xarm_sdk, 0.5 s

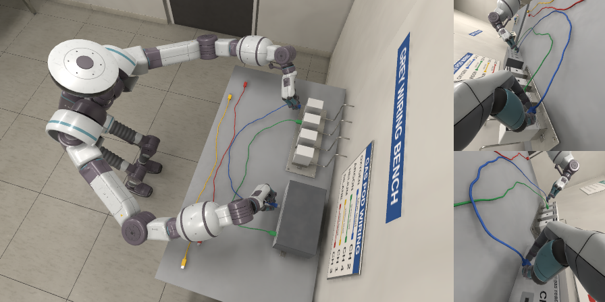R 986 -206 63, 59 2 -81, 1 100 3, 4, tips 22 40 153, 24 73 155, 9 56 79. L 990 324 85, 59 -3 -81, 0 100 -4, 1, tips 21 -44 153, 24 -76 154, 9 -55 79. Base. Camera 927 -596 1321, -15 41 -90, 96 29 -2
right.set_servo_cartesian([986.3, -205.7, 63.0, 177.7, 36.1, 178.2])
right.set_gripper_position(31)
right.move_thumb(22.1, 39.7, 153.0)
right.move_index(24.3, 72.8, 155.4)
right.move_middle(9.0, 56.2, 79.3)
left.set_servo_cartesian([989.7, 324.2, 85.2, -177.0, 35.8, -178.2])
left.set_gripper_position(8)
left.move_thumb(21.2, -43.9, 152.5)
left.move_index(23.7, -75.7, 154.3)
left.move_middle(9.1, -55.2, 78.7)
base.move(0.0, 0.0, 0.0)

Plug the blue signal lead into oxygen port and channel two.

right.set_servo_cartesian([995.9, -206.7, 62.8, 177.8, 35.5, 177.8])
right.set_gripper_position(0)
right.move_thumb(22.9, 44.8, 151.7)
right.move_index(25.2, 66.1, 153.3)
right.move_middle(9.0, 55.8, 78.6)
left.set_servo_cartesian([1000.2, 323.5, 84.8, -175.4, 35.6, -176.9])
left.set_gripper_position(4)
left.move_thumb(22.5, -56.7, 148.9)
left.move_index(25.6, -63.8, 150.9)
left.move_middle(9.1, -55.2, 78.6)
base.move(-0.1, 0.0, 0.0)
